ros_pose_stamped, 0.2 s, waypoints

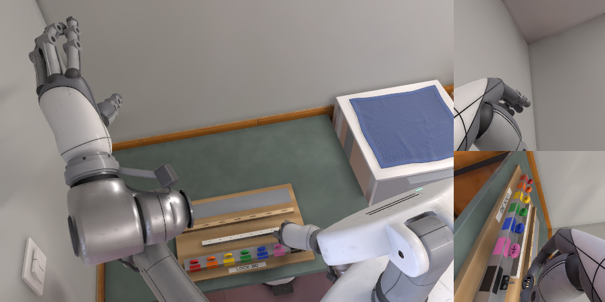R 429 -207 64, 48 -45 -75, 76 64 9, 9, tips 17 33 122, 18 68 124, 7 48 70, -11 46 62. L 503 147 852, 76 -62 -17, -35 -19 -92, 104, tips 9 10 133, 25 -112 135, 6 -113 135, -11 -113 131. Base. Camera -7 313 1235, 52 -39 -76, -66 -75 -8
right_pose: {position: {x: 0.4288, y: -0.2075, z: 0.0640}, orientation: {x: 0.408, y: 0.842, z: -0.107, w: 0.337}}
right_gripper: {position: 0.0092}
right_thumb: {thumb_x: 0.0167, thumb_y: 0.0327, thumb_z: 0.1222}
right_index: {index_x: 0.0184, index_y: 0.0683, index_z: 0.1236}
right_middle: {middle_x: 0.0070, middle_y: 0.0479, middle_z: 0.0699}
right_ring: {ring_x: -0.0111, ring_y: 0.0459, ring_z: 0.0618}
left_pose: {position: {x: 0.5033, y: 0.1466, z: 0.8524}, orientation: {x: -0.451, y: 0.617, z: -0.624, w: 0.163}}
left_gripper: {position: 0.1037}
left_thumb: {thumb_x: 0.0088, thumb_y: 0.0099, thumb_z: 0.1331}
left_index: {index_x: 0.0249, index_y: -0.1124, index_z: 0.1349}
left_middle: {middle_x: 0.0065, middle_y: -0.1126, middle_z: 0.1353}
left_ring: {ring_x: -0.0113, ring_y: -0.1132, ring_z: 0.1313}
base: {forward: 0.0000, left: 0.0000, turn_left: 0.000}

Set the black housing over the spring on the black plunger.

right_pose: {position: {x: 0.4144, y: -0.2026, z: 0.0619}, orientation: {x: 0.288, y: 0.852, z: -0.094, w: 0.426}}
right_gripper: {position: 0.0000}
right_thumb: {thumb_x: 0.0167, thumb_y: 0.0379, thumb_z: 0.1208}
right_index: {index_x: 0.0190, index_y: 0.0642, index_z: 0.1220}
right_middle: {middle_x: 0.0070, middle_y: 0.0480, middle_z: 0.0702}
right_ring: {ring_x: -0.0110, ring_y: 0.0459, ring_z: 0.0622}
left_pose: {position: {x: 0.5033, y: 0.1461, z: 0.8526}, orientation: {x: -0.452, y: 0.617, z: -0.624, w: 0.164}}
